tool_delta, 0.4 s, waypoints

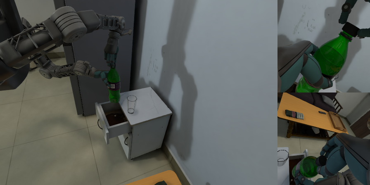R -111 438 832, 0 100 1, -25 1 -97, 32, tips 15 23 125, 24 69 126, 6 71 125, -10 40 66. L -103 570 820, 70 41 -58, -63 -1 -77, 66, tips 14 -7 124, 20 -87 126, 3 -89 125, -13 -89 121. Base. Camera 766, 5 61 79, 100 -9 0

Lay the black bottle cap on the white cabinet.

R501500500500500500479t501508499i500494500m500494500r500501499 L502499499500500500485t504471496i501518499m501509499r501506500 B500500500
